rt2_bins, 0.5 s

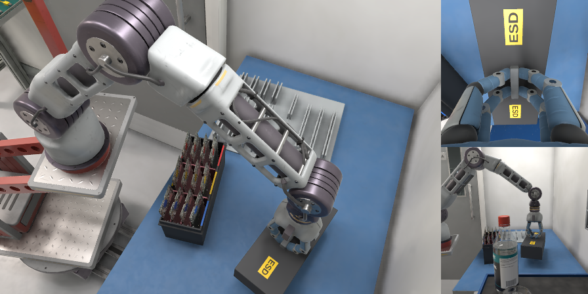R 881 -189 140, 0 0 -100, 87 -50 0, 7, tips 18 -11 146, 18 12 146, -18 12 146, -18 -11 146. Base. Camera 763 -469 916, -8 54 -84, 99 14 0

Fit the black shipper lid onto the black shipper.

0 75 155 202 128 127 160 255 128 128 128 128 128 128 128 128 128 128 128 128 128 128 128
